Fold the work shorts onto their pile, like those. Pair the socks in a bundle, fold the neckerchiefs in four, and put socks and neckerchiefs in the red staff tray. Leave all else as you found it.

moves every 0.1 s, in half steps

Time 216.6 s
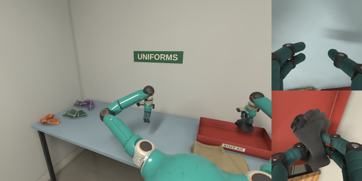C518 R691641487518589541514456589010t500484645i512512646m488511647e679610391 L518635494501597526531475592040t500529646i512472647m488472647e453610459

R566512513511526504500e499502502
R564520512514520503500e505508498
R560530511514518501500
R556542511514516501500
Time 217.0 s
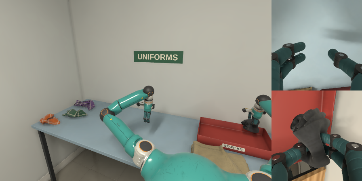C518 R705645490523586546529449581010t500484645i512511646m488511647e679613392 L518635493501597526531475592040t500529646i512472647m488472647e453609459

R548544510513512501500
R538542506510510502500
R528532505508508501500
R520520504506506500500
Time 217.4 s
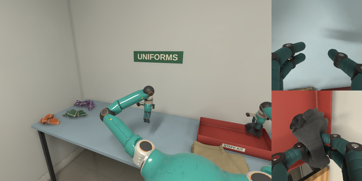C518 R714654492526583550536444574009t500485645i512511646m488511647e681618391 L518635494501597526531475592040t500529646i512472647m488472647e453609459

R510510502
hold
hold
hold
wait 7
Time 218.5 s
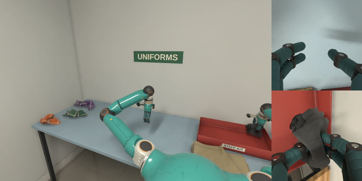C518 R715655492526582551537443573009t500485645i512511646m488511647e682619390 L518635494501597526531475592040t500529646i512472647m488472647e453609459

R500508500
R503516499503500499500
R505528493505500498500
R504534491508500497500
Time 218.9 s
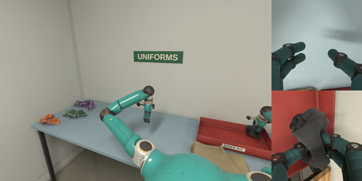C518 R715659491527580553536440572009t500485645i512511646m488511647e683621388 L518635494501597526531475592040t500529646i512472647m488472647e453609459

R503536486509502495500
R501534486510502495500
R498534482510500495500
R496532477510500495500
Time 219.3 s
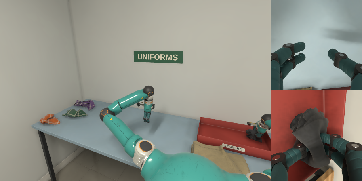C518 R715667488530575559534434567009t500485645i512511646m488511647e687624380 L518635494501597526531475592040t500529646i512472647m488472647e453609459

R493528474513500494500
R490526470513500494500e515500452
R488522470510500495500e511496455
R486518469509500495500
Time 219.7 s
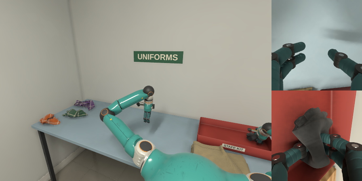C518 R713672481533569565531427561009t500485645i512512646m488511647e690625370 L518635494501597526531475592040t500529646i512472647m488472647e453609459

R488514471508500497500
R489510474508500497500
R490508481505500498500
R492506486503500499500
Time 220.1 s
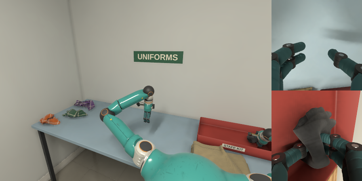C518 R711674476534565568530424558009t500485645i512512646m488511647e691625363 L518635493501597526530475592040t500529646i512472647m488472647e453610459

R496502494503500499500
hold
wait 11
Rt500513494i500492496m500489495
Rt500501498i500503499m500501498
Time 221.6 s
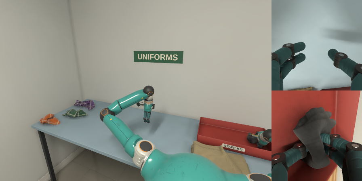C518 R710674476535564568529423557010t500485645i512512646m488511647e692625362 L518635494501597526531475592040t500529646i512472647m488472647e453610459

Rt500488501i500514501m500515500
Rt500484501i500518501m500519500
Rt500483501i500517501m500519500
Rt500490500i500510500m500511500
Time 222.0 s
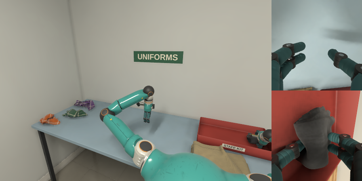C518 R710674476535564568529423557039t500471645i512527647m488528647e692625362 L518635494501597526531475592040t500529646i512472647m488472647e453610459

Rt500497500i500503500m500503500
hold
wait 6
R500498496497500501500
R497496490495500502500
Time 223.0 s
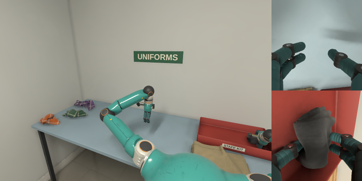C518 R710674476535565568530424558045t500468645i512531647m488531647e692625362 L518635494501597526531475592040t500529646i512472647m488472647e453610459

R492490482492500503500
R489484474490500505500
R489478472486500508500
R488474476484500509500
